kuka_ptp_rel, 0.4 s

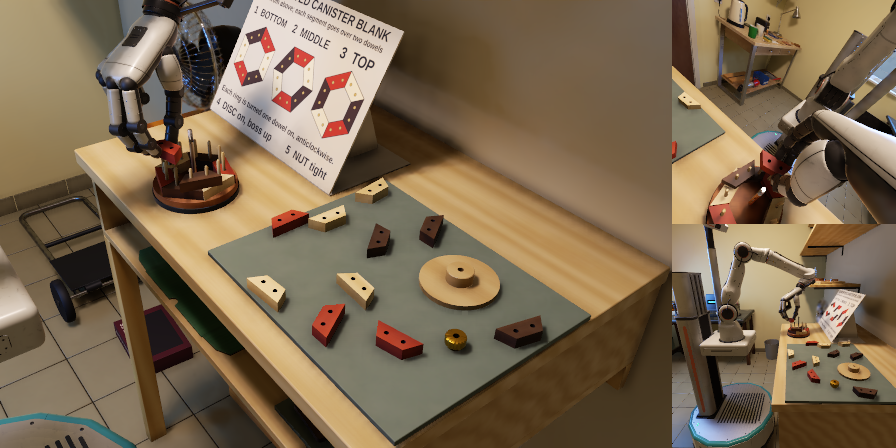R joints -13 14 100 -58 131 133, 450 12 113, 4 -17 -98, -96 -28 1, 21, tips 22 46 176, 34 89 177, 9 87 178, -15 61 79, -31 59 72. Torso joints 428. Base. Camera 67 -967 661, 50 65 -57, 80 -60 2

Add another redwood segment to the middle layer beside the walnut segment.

PTP_REL {A1 -0.01, A2 0.16, A3 0.17, A4 0.38, A5 -0.55, A6 0.43}
GRIP(6.7)
